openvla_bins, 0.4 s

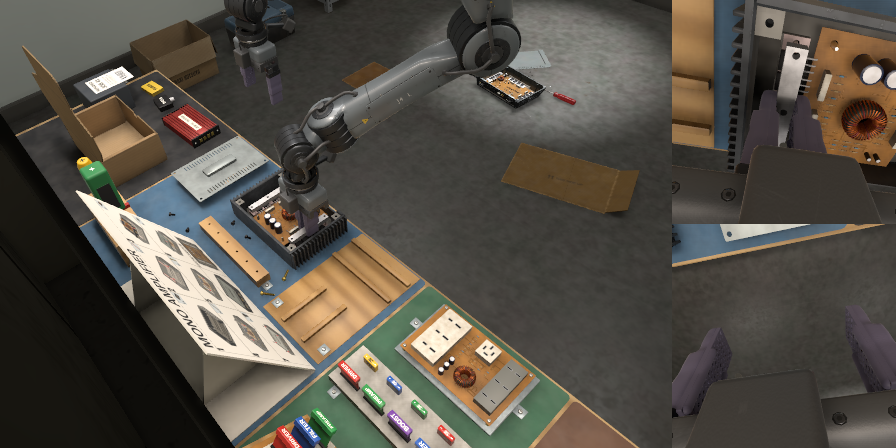R -171 -316 1225, 6 66 75, -66 -53 52, 94. L -58 4 1098, 6 67 74, -67 -52 53, 13. Base. Camera 868, -7 -66 -75

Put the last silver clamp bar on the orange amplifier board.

128 128 128 128 128 128 255 128 134 134 128 128 128 63 128 128 128
